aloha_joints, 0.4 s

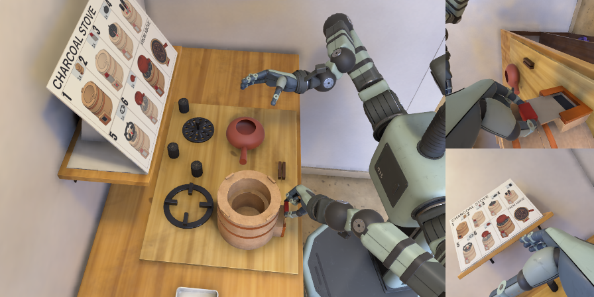R joints 145 66 82 141 67 42 61, 476 -197 327, 76 65 0, 65 -75 12, 81, tips 13 -10 103, 18 89 104, 3 90 105, -11 90 102. L joints 141 47 61 129 26 -10 -110, 433 46 123, 61 -14 -78, 23 97 0, 16, tips 13 -20 104, 13 -59 105, 5 -38 53, -9 -36 47. Torso joints 591. Base. Camera 694 575 1128, -9 -60 -80, -99 15 0
[2.460, 0.814, 1.057, 2.246, 0.462, -0.180, -1.925, 0.20, 0.013, -0.020, 0.104, 0.013, -0.059, 0.105, 0.005, -0.038, 0.053, -0.009, -0.036, 0.047, 2.536, 1.144, 1.423, 2.466, 1.169, 0.739, 1.059, 1.00, 0.013, -0.010, 0.103, 0.018, 0.089, 0.104, 0.003, 0.090, 0.105, -0.011, 0.090, 0.102, 0.591, 0.000, 0.000, 0.000]

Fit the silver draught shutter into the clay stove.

[2.439, 0.814, 1.043, 2.258, 0.450, -0.151, -1.941, 0.01, 0.014, -0.039, 0.099, 0.015, -0.041, 0.100, 0.005, -0.038, 0.052, -0.009, -0.036, 0.047, 2.536, 1.144, 1.423, 2.466, 1.169, 0.739, 1.059, 1.00, 0.013, -0.010, 0.103, 0.018, 0.089, 0.104, 0.003, 0.090, 0.105, -0.011, 0.090, 0.102, 0.591, 0.000, 0.000, 0.000]
